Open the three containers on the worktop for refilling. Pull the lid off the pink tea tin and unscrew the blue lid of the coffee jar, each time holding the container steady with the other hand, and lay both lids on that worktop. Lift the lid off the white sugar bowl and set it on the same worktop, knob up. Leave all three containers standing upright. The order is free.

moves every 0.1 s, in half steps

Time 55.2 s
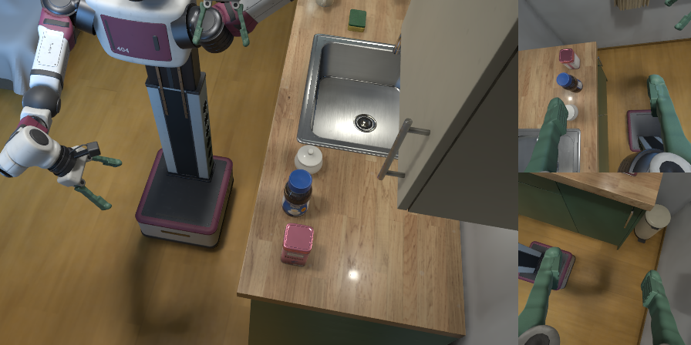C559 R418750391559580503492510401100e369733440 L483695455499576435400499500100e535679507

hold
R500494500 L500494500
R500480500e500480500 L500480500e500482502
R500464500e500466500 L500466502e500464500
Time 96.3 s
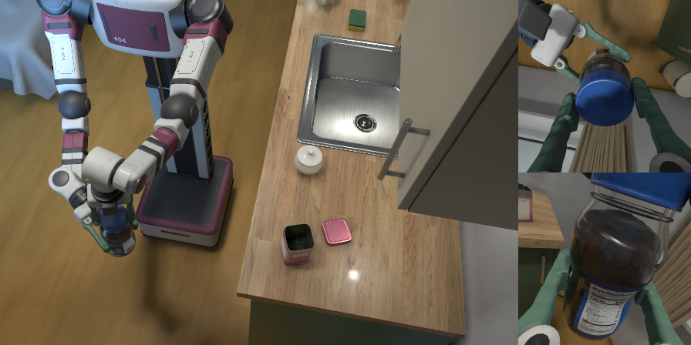C559 R421777367574515435436489424075e376761462 L421755371488599496595513529064e459716422

L502498502512398505500
L502498502514396505500
L500498502514396505500
L500498502514396505500
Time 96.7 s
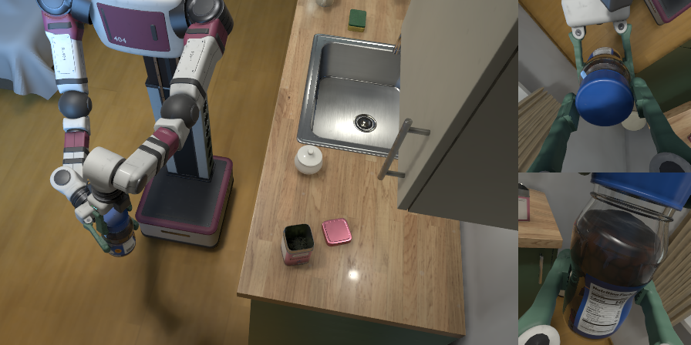C559 R422777367573515434434489425075e377762463 L421755371488599496546509588064e459716422

L498500502514394505500
L500500502514394505500
L500498502514396505500
L500498502514396505500
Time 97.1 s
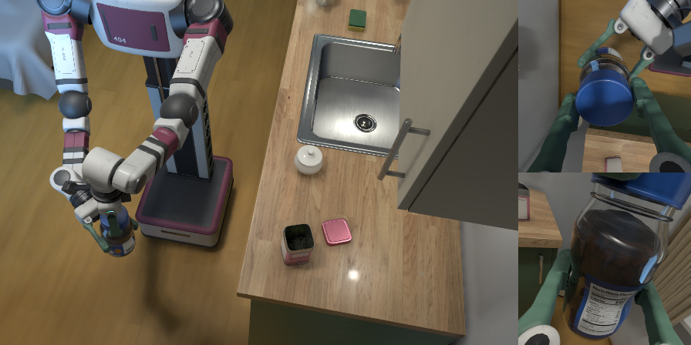C559 R421777367573515434435489425075e377762463 L421755371488599496468500595064e459716422

L500500502514396505500
L500500502512396507500
L500500502512394507500
R500496502500500498500 L500500502514394505500
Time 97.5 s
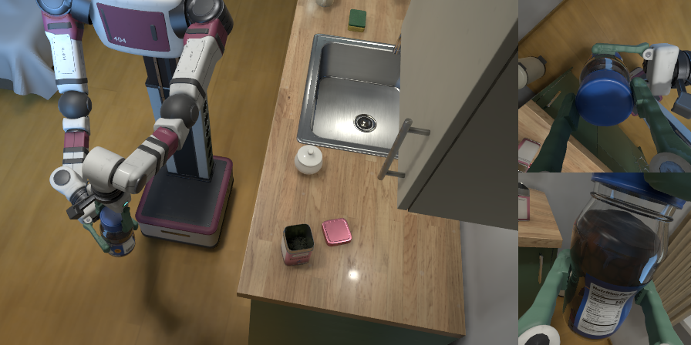C559 R421777367573515434435488425075e377762463 L421755371488599496410491543064e459716422

L498500502514396505500
L498500502512396505500
L498500502512394507500
L500502502512394507500
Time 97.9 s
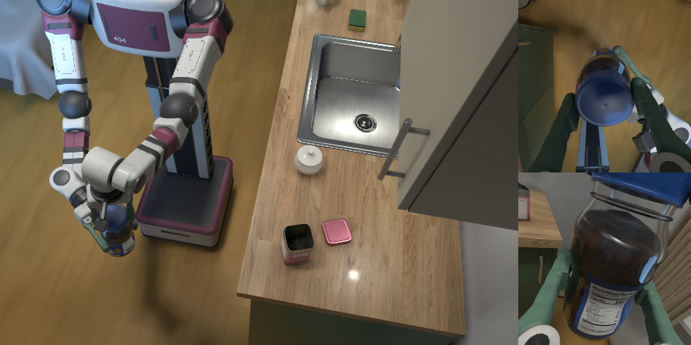C559 R421777368573515434435488425075e376762463 L421755371488599497407488464064e459716422

L500502500512396507500
L500502500512396505500
R502496500 L498500500512394505500
L498502500512394505500
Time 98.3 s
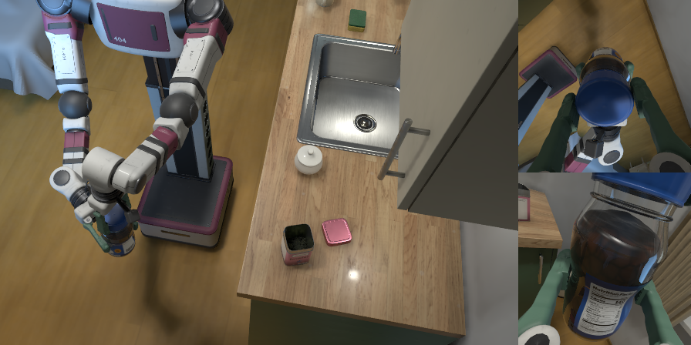C559 R421777368573514434435488425075e377762463 L421755371488599497462493408064e459715422

L498502500510394505500
L498502500510394505500
L500504500512396505500
L500504502512396505500
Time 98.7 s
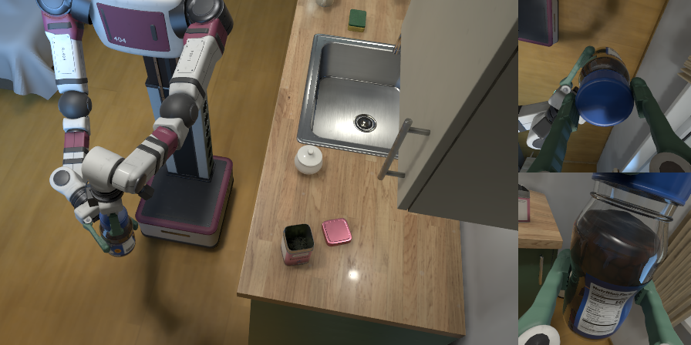C559 R421777367573514434435489425075e377762463 L421755371488599497540502408064e459716422

L500502502512402505500
L500498502508440502500
L500492500502480500500
L502490502
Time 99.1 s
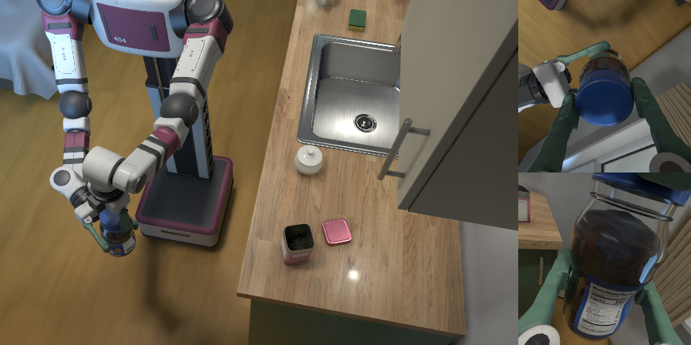C559 R421777367573514434435489425075e377762463 L421754371488599497577507436064e459715422

L502488502
L502492502
hold
L500498500
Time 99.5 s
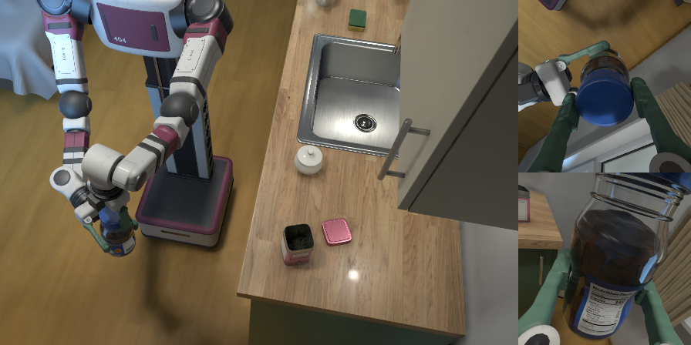C559 R421777367573515434435489425075e377762463 L421752371488599497577507436064e460715421

hold
L500498502
hold
hold
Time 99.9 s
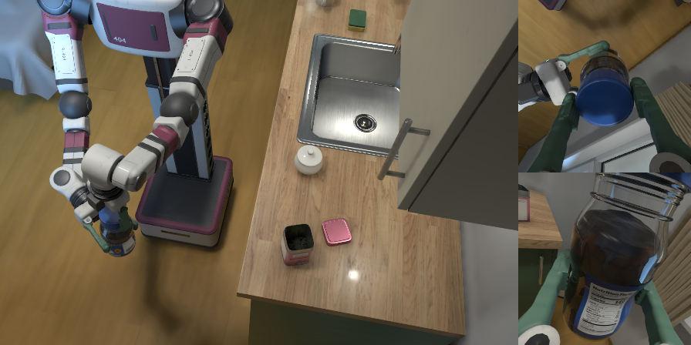C559 R421777367573515434435489425075e377762463 L421752371488599497577507436064e459715421

L500492502
L504482502
L516466501500504502500
L530458498500512502500
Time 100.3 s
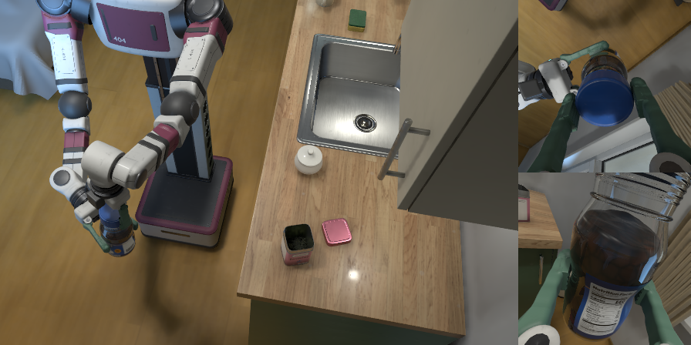C559 R421777367573515434435489425075e377762463 L423748371487599497576508435064e461713421

L561482491498524502500
L589514485496536500500
L601538484496538500500
L599548488496536500500
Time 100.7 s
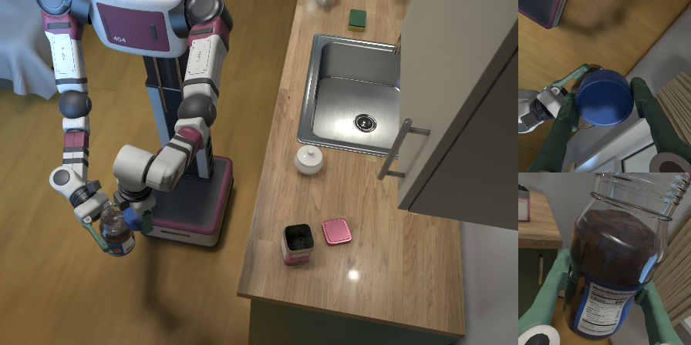C559 R421777368573515434435489425075e377762463 L440750368486599498558506419064e472716420

L594552497494536498500
L592550505492536496500
L591550515492536496500
L593548521494536496500
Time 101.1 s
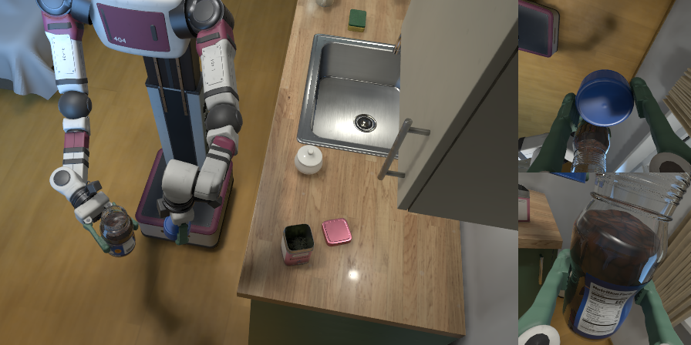C559 R421777367573515434435489425075e377762463 L460761368487599496534501406064e487727424

L595548525496536494500
L595546529496536492500
L592542537499536490500
L592540541501536490500
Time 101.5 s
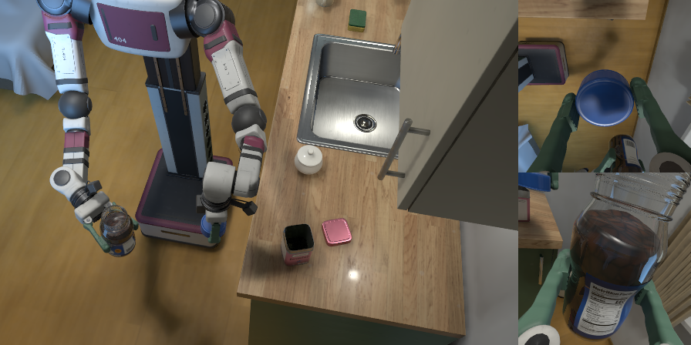C559 R421777367573515434435489425075e377762463 L482772375491600497507497400064e502736431

L590540545501534490500
L589538547502532492500
L589536547502530494500
L589536549502526494500
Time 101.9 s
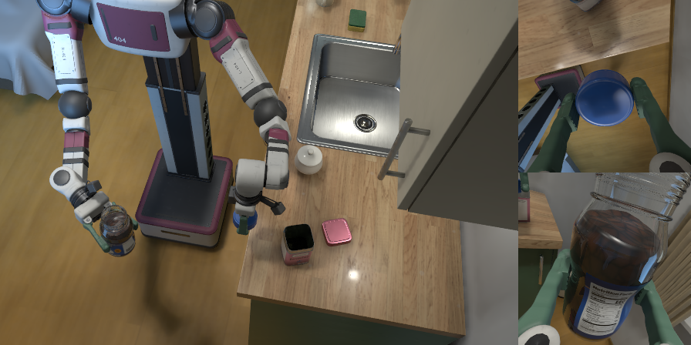C559 R421777367573515434435489425075e377762463 L501780385497600499481499402064e516740442

L587536551502522496500
L587536553502518496500
L587536553504514498500
L587534553
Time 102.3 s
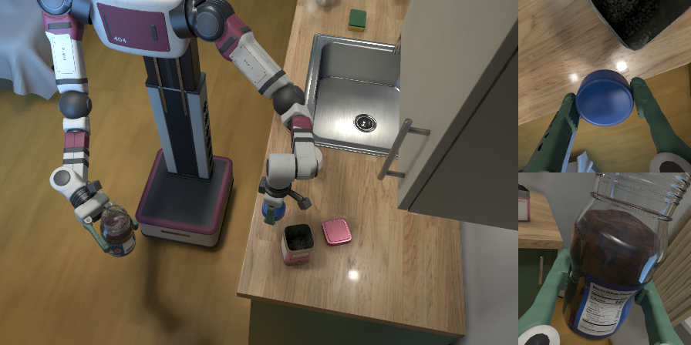C559 R421777367573515434435489425075e377762463 L521789396499600502467501406064e528740454

L587534555502498498500
L585534555500490498500
L585534555500482500500
L585536555500478500500
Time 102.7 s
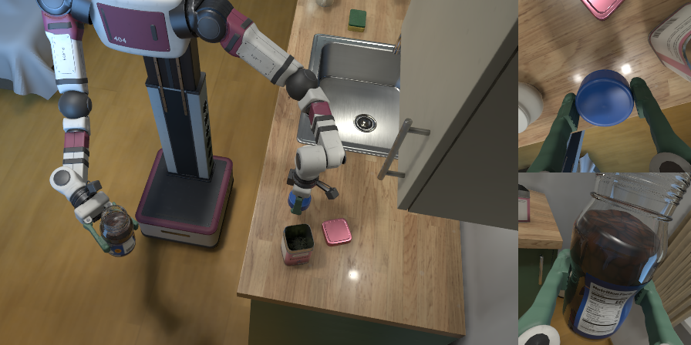C559 R421777367573515434435489425075e377762463 L540796408499600503474502404064e536737466

L585538555498472498500
L581538553496468498500
L570542546496470498500
L556544535496476498500
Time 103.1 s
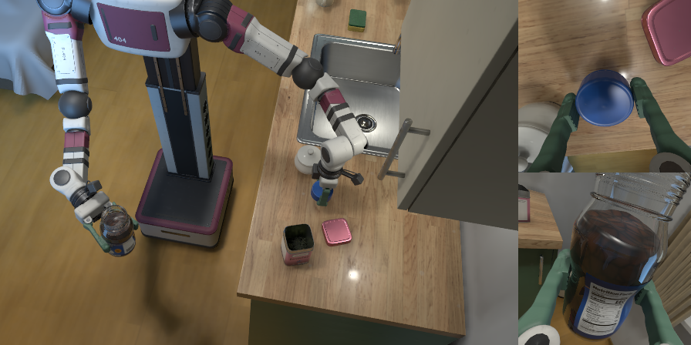C559 R421777368573515434435489425075e377762463 L558805420499600501496501400064e540736474

L529542520498486498500
L508534506
L498522500
L496510498
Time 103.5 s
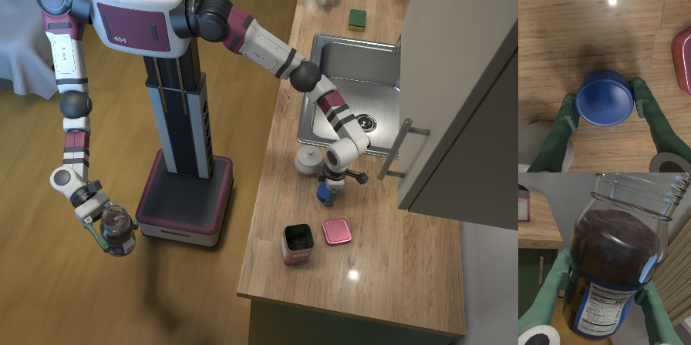C559 R421777367573515434434489425075e377762463 L562813422500600500502500400064e538740474

R500498502 L498504500
hold
hold
hold
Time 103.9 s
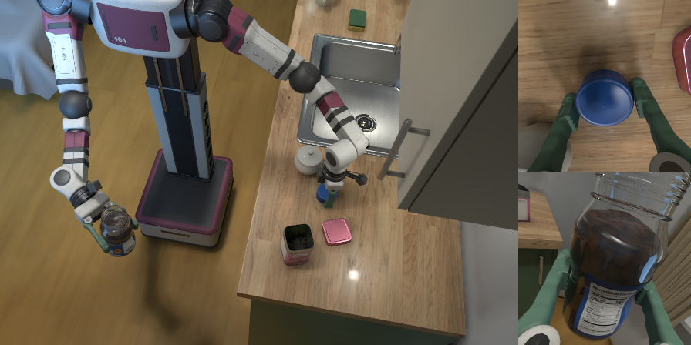C559 R421777368573515434434489425075e377762463 L562814422500600500502500400064e538740474

L500502502500500500519
hold
hold
hold
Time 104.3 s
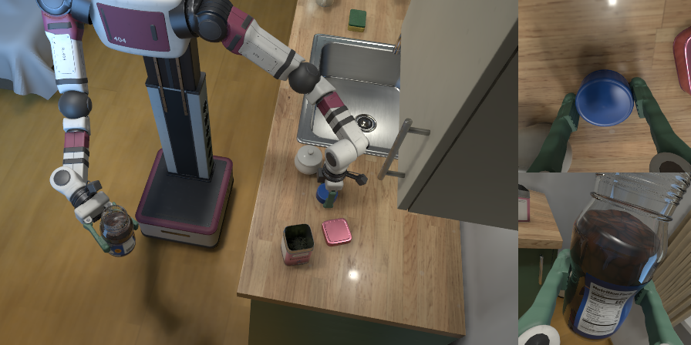C559 R421777367573515434435489425075e377762463 L562814422500600500502500400064e538740474

hold
hold
hold
hold
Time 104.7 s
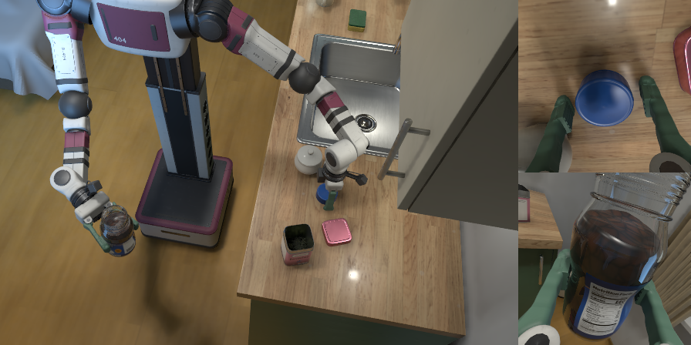C559 R421777367573515434435489425075e377762463 L562814422500600500502500400083e538740474

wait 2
L500488502
L498474500500502500500
L496450500500506500500
L490432497500514500500
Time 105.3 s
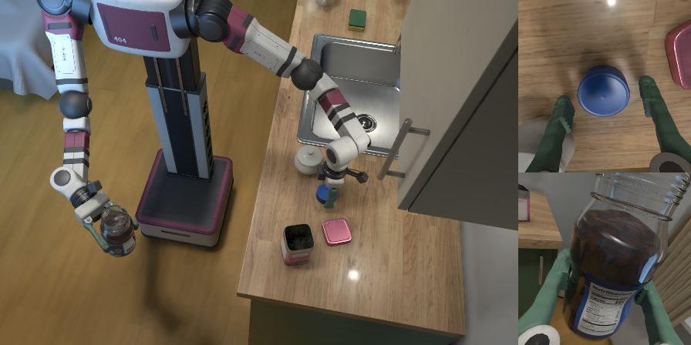C559 R422777367573515434435489425075e377762463 L561808422500600500500500400083e540737475

L476440493502534502500
L461456486504554502500
L443460477504562506500
L429456472503562510500
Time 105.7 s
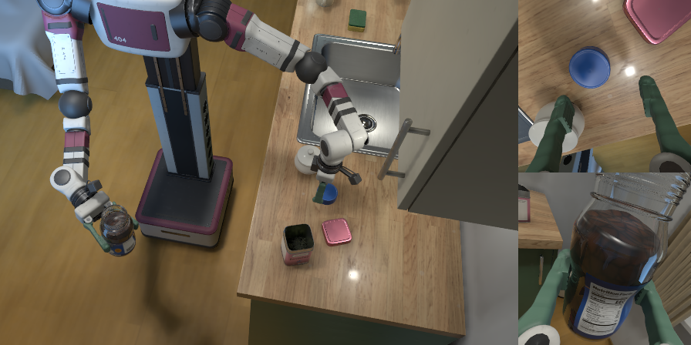C559 R421777368573515434434489425075e377762463 L553797418498600502464501407083e542732475

L417454471503560510500
L409454473501558512500
L405454473497554514500
L404456471495550514500
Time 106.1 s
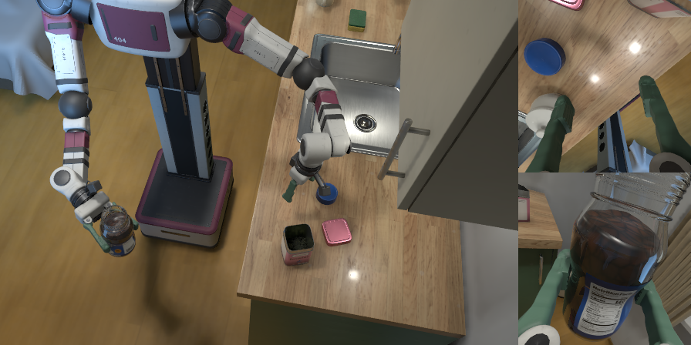C559 R421777367573515434434489425075e377762463 L534786412492600504427497431083e540732469

L404458471493548512500
L404458471491546512500
L404458471487544511500
L404458471483544509500
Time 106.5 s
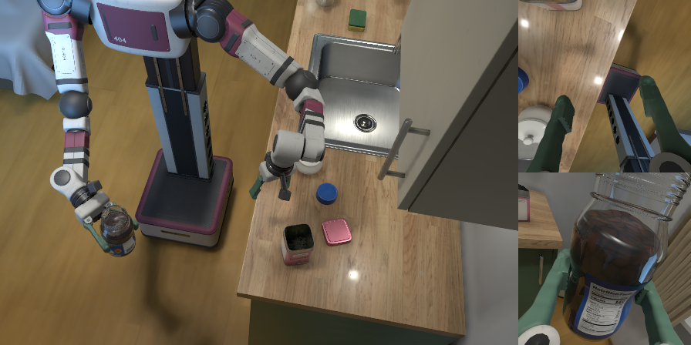C559 R421777367573515434434489425075e377762463 L512777405485599502408487462083e534736460

L405458473482542507500
L403458473480540507500
L404458471478538507500
L404458471476536507500
